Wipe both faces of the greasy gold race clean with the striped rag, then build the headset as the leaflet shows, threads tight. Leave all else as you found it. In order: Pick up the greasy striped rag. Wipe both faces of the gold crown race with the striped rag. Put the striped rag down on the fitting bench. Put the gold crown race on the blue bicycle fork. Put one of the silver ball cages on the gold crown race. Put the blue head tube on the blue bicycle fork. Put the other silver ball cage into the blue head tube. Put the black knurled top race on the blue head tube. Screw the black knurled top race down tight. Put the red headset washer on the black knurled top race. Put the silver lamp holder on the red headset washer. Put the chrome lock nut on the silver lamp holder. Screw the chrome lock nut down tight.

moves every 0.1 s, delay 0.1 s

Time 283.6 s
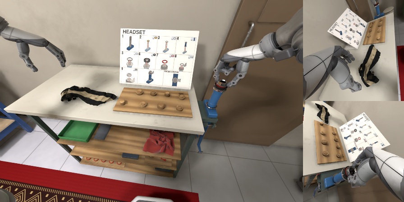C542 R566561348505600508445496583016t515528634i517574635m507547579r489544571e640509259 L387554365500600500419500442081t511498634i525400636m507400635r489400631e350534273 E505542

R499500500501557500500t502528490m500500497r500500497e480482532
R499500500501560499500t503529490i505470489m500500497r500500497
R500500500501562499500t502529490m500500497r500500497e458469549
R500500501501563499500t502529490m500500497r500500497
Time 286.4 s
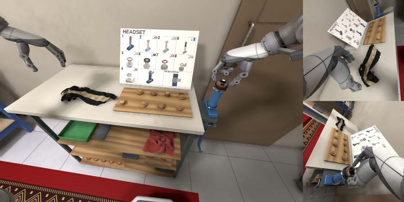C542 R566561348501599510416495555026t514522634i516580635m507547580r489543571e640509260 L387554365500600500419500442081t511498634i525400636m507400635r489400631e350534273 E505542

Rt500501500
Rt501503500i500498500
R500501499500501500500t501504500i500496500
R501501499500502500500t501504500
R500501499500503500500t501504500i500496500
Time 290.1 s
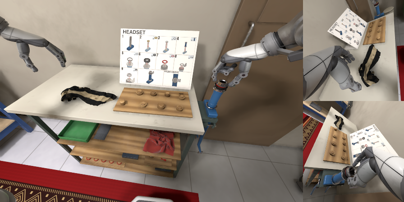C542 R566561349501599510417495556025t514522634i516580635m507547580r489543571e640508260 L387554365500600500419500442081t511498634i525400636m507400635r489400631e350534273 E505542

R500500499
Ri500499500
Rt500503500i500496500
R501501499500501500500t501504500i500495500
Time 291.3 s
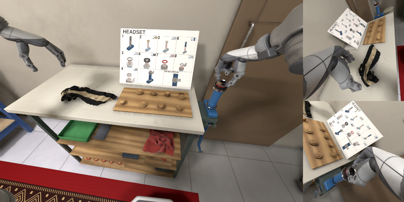C542 R566561349507600506468496595015t515528634i517572635m507547577r489543569e639508261 L387554365500600500419500442081t511498634i525400636m507400635r489400631e350534273 E505542

R499500500501561499500t502529490i504470488m500500497r500500497
R499500500501562499500t503529490m500500497r500500497e454468550
R500500500500563499500t502529490i505471489m500500497r500500497
R500500500500563499500t502529490m500500497r500501497e444471546
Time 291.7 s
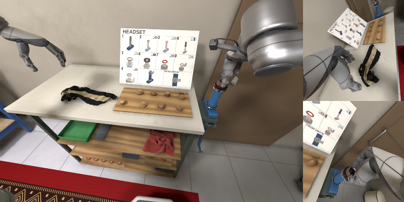C542 R566561349508600499560496580015t515528634i516572635m507547573r489543565e622496281 L387554365500600500419500442081t511498634i525400636m507400635r489400631e350534273 E505542

R500500500499561498500t502529490m500500497r500501497e443473540
R500500499500543498500t502529490m500500497
R500500499500520498500t502529490m500501498r500501498
Rt502528490i505470488m500501498
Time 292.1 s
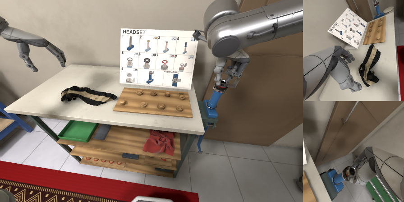C542 R566561349507600494595495532015t515528634i516572635m507547569r489545562e607489291 L387555365500600500419500442081t511498634i525400636m507400635r489400631e350534272 E505542

Rt502528490m500501499r500501499
Rt502529490m500501499r500502499
Rt502528490
Rt501518495i503481494r500501500
R500500499500499500500t500503499i500497499r500499501
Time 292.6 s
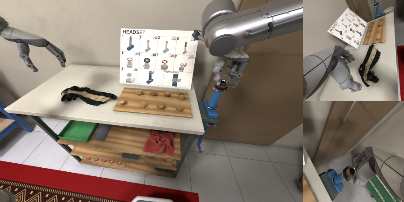C542 R566561349508599493595495532016t515528634i516572635m507549568r489547560e606489292 L387554365500600500419500442081t511498634i525400636m507400635r489400631e350534272 E505542

R500500499500490500500t500499500i500501500m500499500e505499494
R500500499500467500500
R501500498500448500500t500499500
R502501497500439501500t500499500i500499500e553525460
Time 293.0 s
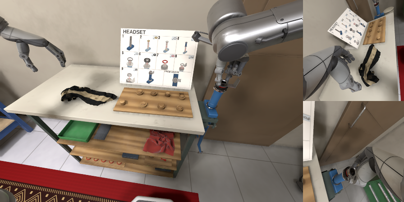C542 R566561349510599495581495558019t515527634i515576635m507548568r489546561e611489288 L387555365500600500419500442081t511498634i525400636m507400635r489400631e350534272 E505542

R501502497500436501500t499497500i500502500
R501501497501436501500t499496500i500504500m500499505r500498504
R502501497501438501500m500499506r500498507e541530451
R502500498501441502500t500498500i501502500m499501508r500498507
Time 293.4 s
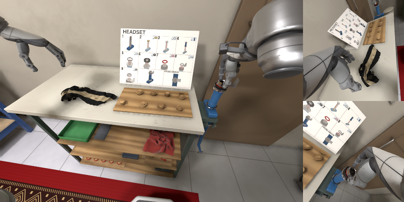C542 R566561349510599504496496600025t514522634i515579635m507547572r489544565e634504267 L387554365500600500419500442081t511498634i525400636m507400635r489400631e350534273 E505542

R502500498501444502500m499500507r500500506
R502500499501448502500m500500506
R502500500500451501500m500500502r500500502
R501500500500460501500m500500502
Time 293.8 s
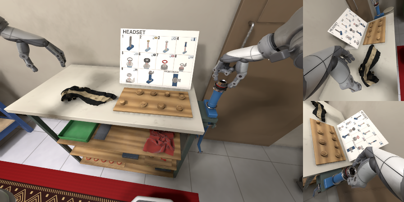C542 R566561349504599510430496571025t514522634i517579635m507547579r489544571e640508259 L387554365500600500419500442081t511498634i525400636m507400635r489400631e350534273 E505542

R500500499500477502500
hold
hold
R500501499500500500500
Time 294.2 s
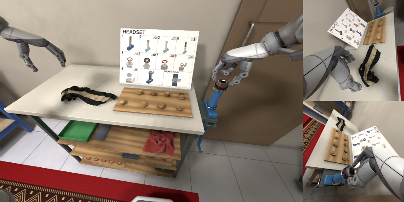C542 R566561348501599510417495555025t514522634i517579635m507547580r489543571e640509260 L387554365500600500419500442081t511498634i525400636m507400635r489400631e350534273 E505542

hold
Rt500502500i499497500
Rt501504500i500495500
R501501499500502500500i500495500
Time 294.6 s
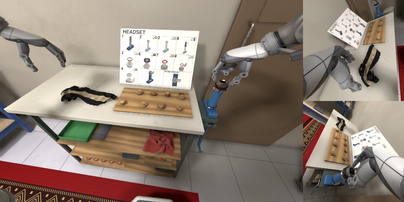C542 R566561349501599510417495555023t514522634i516577636m507547580r489543571e640509261 L387554365500600500419500442081t511498634i525400636m507400635r489400631e350534273 E505542

R501501500500503500500t501504501i500494500
R501501499500510500500i500495500
R500502499500526500500t501504500i500499500
R500502499500540500500t501506500
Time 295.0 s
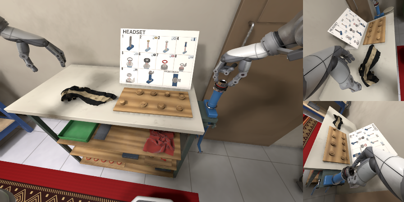C542 R567561349503600509427496569019t514525635i516575636m507547580r489543571e640509259 L387554365500600500419500442081t511498634i525400636m507400635r489400631e350534273 E505542

R499501499501549500500t501509498i501489498
R498500499501554500500t502520495i503478494m500500497r500500497
R498500500501558500500t503529490i505468488
R498501500501560500500t503530489i505467487m500500496r500500497
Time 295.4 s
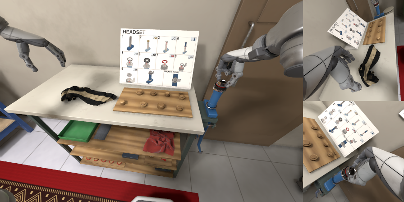C542 R566561349508600504492496600015t515528634i518572636m507547578r489543569e636506266 L387554365500600500419500442081t511498634i525400636m507400635r489400631e350534273 E505542

R498500500501562499500t503531489m500500497r500500497e458471551
R498500501501562499500t503531489m500500497r500500497
R499500501500563498500t503531489m500500497r500500497e445470548
R499500501499563498500t504532489m500500497r500501497e441470542
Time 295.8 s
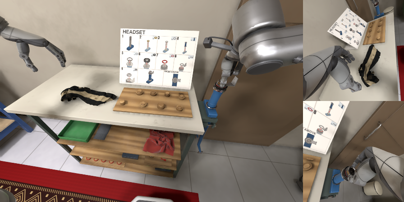C542 R567561349508600499563496578015t515528634i518571635m507547575r489543566e624498280 L387554365500600500419500442081t511498634i525400636m507400635r489400631e350534273 E505542

R499500500500550498500t504532489m500500497r500501497e448472527
R499499500500526498500t504532489m500500497r500501497
R500499500500508499500t504531489m500500497r500501498
R500500500t504531488m500501497r500501498
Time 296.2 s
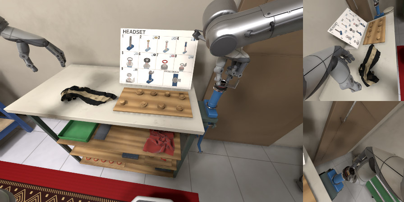C542 R566561349507599493595495532015t515528634i518572636m507547570r489545562e606488291 L387554365500600500419500442081t511498634i525400636m507400635r489400631e350534273 E505542

Rt504531488r500501499
R501501499t504531488m500501499r500501499
Rt504531489m500501499
Rt504531489
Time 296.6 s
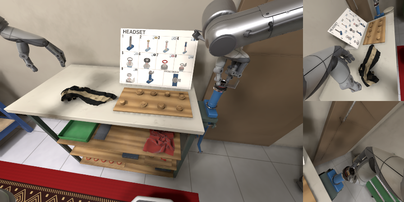C542 R567561349508599493595495532016t515528634i518571636m507548568r489546560e606488291 L387554365500600500419500442081t511498634i525400636m507400635r489400631e350534273 E505542

Rt504531489
R501501499t504531489
Rt504532489
Rt505532489
Rt505532489
Rt503523493i502477492
R500500500500500500500t501507499i500493499
R499500500500493500500t500499500i500501500
R499500499500472500500
R500500499500451501500t500499500i501500500
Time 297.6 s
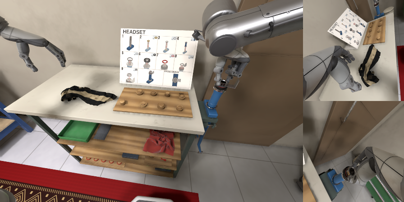C542 R566561349508599494592495539018t515527634i517574636m507549568r489546560e609489289 L387554365500600500419500442081t511498634i525400636m507400635r489400631e350534272 E505542

R501501497500440501500i501499500e552523461
R501501497501437501500t500497500i501501500
R501501497501436501500t499495499i500506499m500499504r500499504
R502500498501437501500t499496500i499506499m500498507r500499506e543531451
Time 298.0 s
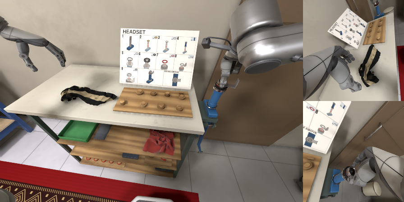C542 R566561349510599501533496594021t514524634i518575636m507548568r489546560e630500273 L387554365500600500419500442081t511498634i525400636m507400635r489400631e350534273 E505542

R503500498501440501500t500498500i499503499m500498508r500499506
R502500498501443501500i499500500m500500507r500499506
R502500498501447502500t500501500i499499500m500501505r500499505
R502500499500451502500m500501504r500499504
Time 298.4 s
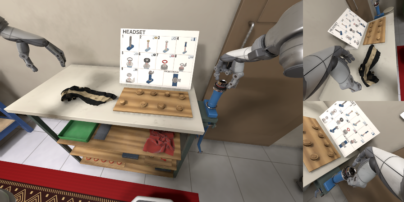C542 R566561349507599508453496588026t514521634i517579635m507547577r489544568e639508260 L387554365500600500419500442081t511498634i525400636m507400635r489400631e350534273 E505542

R502500500500457502500
R500500500500473502500
R499500499500489501500
hold
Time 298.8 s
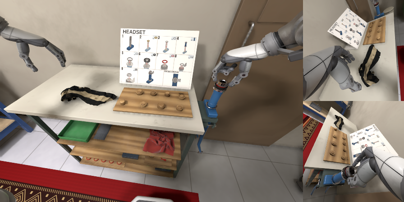C542 R566561349501599510417495555026t514522634i516579635m507547580r489544571e640509260 L387554365500600500419500442081t511498634i525400636m507400635r489400631e350534272 E505542

R500500499
hold
hold
hold
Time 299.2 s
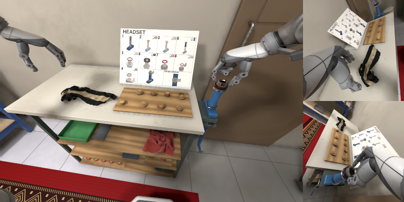C542 R566561349501600510416495555026t514522634i516579635m507547580r489544571e640509261 L387554365500600500419500442081t511498634i525400636m507400635r489400631e350534273 E505542

hold
Rt501502500i500499500
R501501499500501500500t501505500i500496500
R501501499500503500500
R500500499501506500500t500499500i500496500
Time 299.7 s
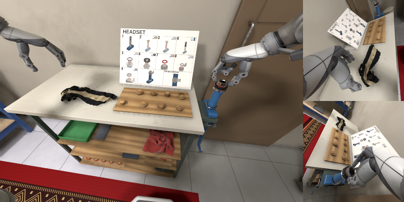C542 R566561349501600510418495556022t514524634i517577635m507547580r489544571e640509261 L387554365500600500419500442081t511498634i525400636m507400635r489400631e350534273 E505542

R500501499500521500500i500496500
R500501499500537500500i500496500
R499501499500547500500t500503500i500498500
R498500499501553500500t501513498i501489498m500500498r500500499
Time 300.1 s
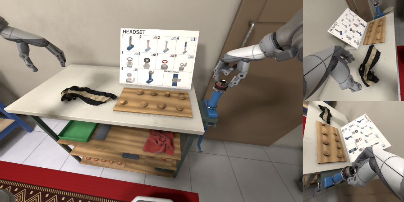C542 R566561349505600507449496586022t514523634i517574636m507547580r489544571e640508260 L387554365500600500419500442081t511498634i525400636m507400635r489400631e350534273 E505542

R498501500501556500500t502524494i503479493m500500496r500500497
R499501500501560499500t503530490i504471489
R500501500501561499500t502528490m500500497r500500497e461472549
R500500500501563499500t503530490i504471489m500500497r500500497
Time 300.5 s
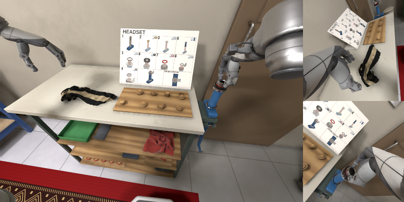C542 R566561349509600502528496596015t515528634i516572635m507547576r489544568e630501274 L387554365500600500419500442081t511498634i525400636m507400635r489400631e350534273 E505542

R500500500500563499500t503530490m500500497r500500497e446469548
R500500500499563498500t503529490m500500497r500500497
R500500500499555498500t502530490m500500497r500501497e444471532
R500500499500534498500t502530490m500500497r500501497
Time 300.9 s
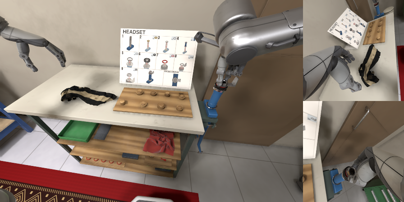C542 R566561349507600494590496542015t515528634i516572635m507547572r489544564e610490290 L387554365500600500419500442081t511498634i525400636m507400635r489400631e350534272 E505542

Rt502529490m500500497r500501497
Rt502529490m500501497
Rt502529490r500501498
Rt502529490
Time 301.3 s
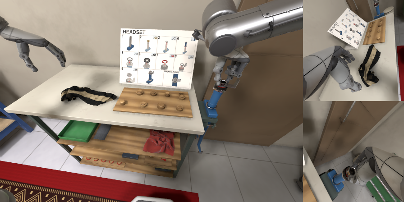C542 R566561349508600494595495532016t515529634i516572635m507548568r489545561e606488291 L387554365500600500419500442081t511498634i525400636m507400635r489400631e350534272 E505542

Rt502529490r499502499
Rt502529490
Rt502529490
Rt501529490
Rt501529490
Rt501529490
Rt501526491i505473490
Rt500512497i502487497
R500499498500498500500t500499500i499500500
R500500499500481500500i499500500e512502490
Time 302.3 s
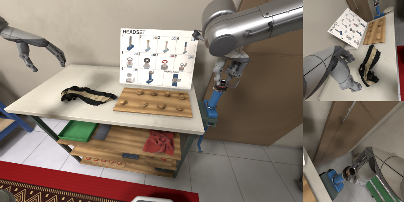C542 R566561349508600494595495532016t515528634i517573635m507548568r488547560e606488291 L387554365500600500419500442081t511498634i525400636m507400635r489400631e350534272 E505542

R501500498500458500500t500499500i500500499
R501500497500443500500t500499500i500500499
R502501497500438501500t500498500i501501500e555528458
R502502498500437501500t499495500i500503500m500499502r500499502
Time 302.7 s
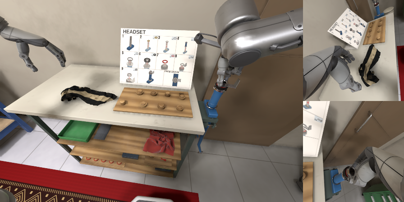C542 R566561349511599498560495580021t515526634i515576635m507548568r488547560e622495279 L387554365500600500419500442081t511498634i525400636m507400635r489400631e350534273 E505542

R501501497501436501500t499495500i500504500m500499506r501497506
R502501497501438501500t499497500i500503500m500500506r501497507e537529453
R503500498501442501500m500500507r501498507
R502500499501446502500m500500506r500499505
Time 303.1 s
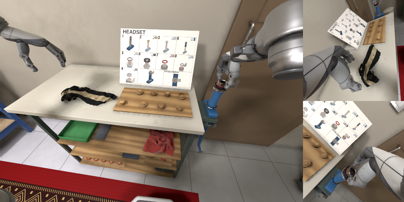C542 R566561348509599506478496597026t514521634i516580635m507548574r489544566e637505262 L387554365500600500419500442081t511498634i525400636m507400635r489400631e350534273 E505542

R502500499500450502500m500499505r500500504
R503500500500453502500
R501500500500466502500r500500501
Rt500501500
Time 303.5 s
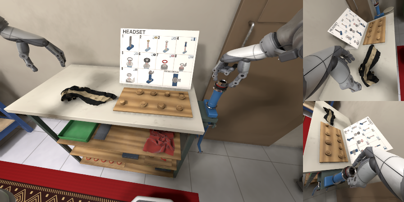C542 R566561349502599510421495561026t514521634i516580635m507547579r489544571e640508260 L387554365500600500419500442081t511498634i525400636m507400635r489400631e350534273 E505542

R500500498500496501500
hold
R501500499500500500500
hold
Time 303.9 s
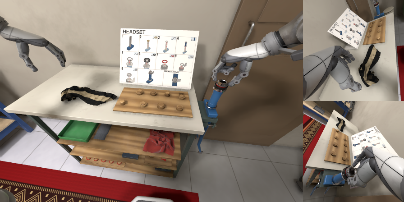C542 R566561348500599510416494555025t514522634i516580635m507547579r489544571e640508260 L387554365500600500419500442081t511498634i525400636m507400635r489400631e350534273 E505542

R500501500500501500500t500503500i500496500
R501502499t501504500i500495500
R501502499500502500500i500495500
R501502499500504500500t501504500i500495500
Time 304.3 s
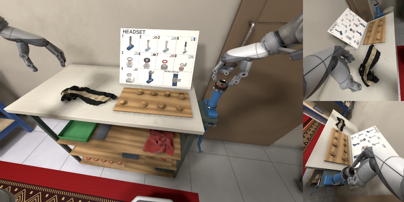C542 R566561349500599510417495555021t514524634i516576635m507547579r489544571e640508260 L387554365500600500419500442081t511498634i525400636m507400635r489400631e350534273 E505542

R500503499500516500500i500499500
R500503499500533500500t501504500i500501500
R499502499500545500500t500501500i500501500
R498500499501551500500t501511498i502487497m500500499r500500499
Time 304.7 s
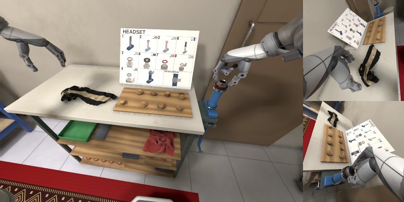C542 R567561349503600509432496573019t515526634i516576636m507547580r489544571e640508259 L387554365500600500419500442081t511498634i525400636m507400635r489400631e350534273 E505542

R498500500501555500500t502522494i504475493m500500497r500500497
R499501500501559500500t503530490i505469489m500500496
R499500500501562499500t503529490r500500497
R498500500501562499500t503530490i502471489m500500497r500500497e454469552
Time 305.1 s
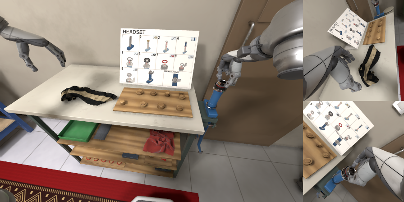C542 R567561349508600503511496599015t515528634i521572635m507547576r489544568e631502272 L387554365500600500419500442081t511498634i525400636m507400635r489400631e350534273 E505542

R498500501501563499500t503530489m500500497r500500497
R499500501500563499500t503530489m500500497r500500497e443471546
R500500501499560498500t504530489m500500497r500501497e443474538
R500500500500541498500t504530489m500500497r500501497
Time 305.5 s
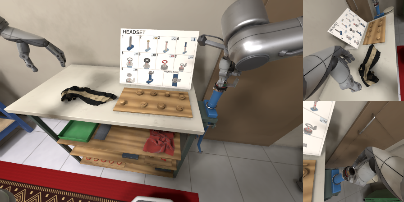C542 R567562349508600496577496563015t515528634i516572635m507547573r489544565e616493286 L387554365500600500419500442081t511498634i525400636m507400635r489400631e350534273 E505542

R500500499500518498500t504530489m500500497r500501497
R501500499500504499500t503529490m500501497
Rt503529490r500501498
Rt503524493i504476492
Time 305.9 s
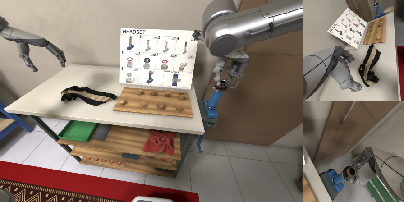C542 R566561349507599493595495532015t515528634i516572635m507547569r489545561e606489291 L387554365500600500419500442081t511498634i525400636m507400635r489400631e350534272 E505542

Rt501509498i501491498m500500501r500500501
R500500499500497500500t500499500i500501500m500499501
R500500500500477500500e515503488
R500501499500454500500t500499500
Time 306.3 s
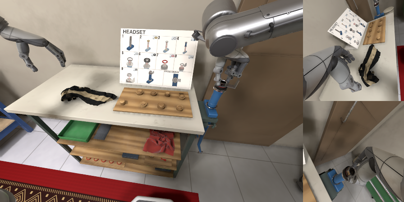C542 R566561349508599494590495543018t515527634i516575636m507547569r489545562e609489290 L387554365500600500419500442081t511498634i525400636m507400635r489400631e350534272 E505542

R501501497500440500500i500500499
R502501496501437501500t500498500i500502500e555528455
R502501497501437501500t499495500i500505500m500500503r500499502e552530450
R501501497500436501500m500500506r500499505
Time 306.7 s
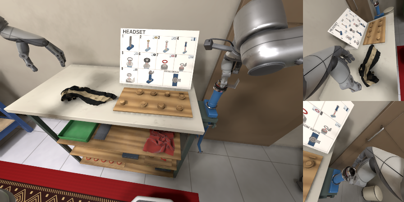C542 R566561349511599502527495596022t514524634i516577635m507547570r489545562e629499274 L387554365500600500419500442081t511498634i525400636m507400635r489400631e350534273 E505542

R502500498500439501500t499497500i500502500m500500507r500499506
R502500498501442502500t500500499m499500507r500499506
R502500499501446502500t500501500r500500504e513511476
R502500499501450502500m500500503r500500503
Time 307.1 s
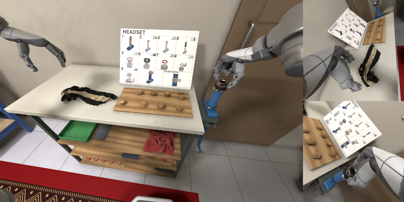C542 R566562348507599508456496590025t514521634i516579635m507547578r489543569e638507262 L387554365500600500419500442081t511498634i525400636m507400635r489400631e350534273 E505542

R502499500500455502500e502506504
R500499500500470502500
R500500499500486501500
hold
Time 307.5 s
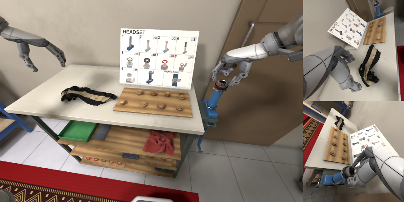C542 R566561349501599510417495556025t514521634i516579635m507546580r489544571e640510260 L387554365500600500419500442081t511498634i525400636m507400635r489400631e350534272 E505542

R500501499t500501500
R500501499500501501500t500501500i500498500
R500501499t501505500i500495500
R500501499500501500500t500501500i500495500
